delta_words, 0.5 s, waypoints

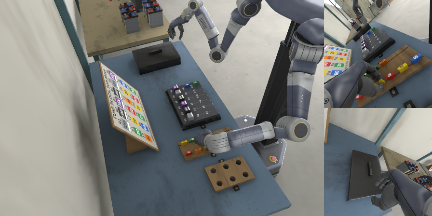R 20 826 1308, 0 100 -1, -96 0 30, 30, tips 15 25 124, 21 69 125, 4 69 125, -12 70 122, -28 72 109. L 127 956 596, 0 100 0, 29 0 -96, 4, tips 15 -38 124, 23 -57 125, 7 -57 125, -10 -40 63, -21 -39 57. Base. Camera 993, -6 75 66, 100 8 0

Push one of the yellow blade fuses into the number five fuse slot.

R right 0 open 1t500500500i500500500m500500500r500500500l500500500 L left 1 up 42 away 2 close 3t503479491i498510496m499511495r500500495l500500497 B500500500
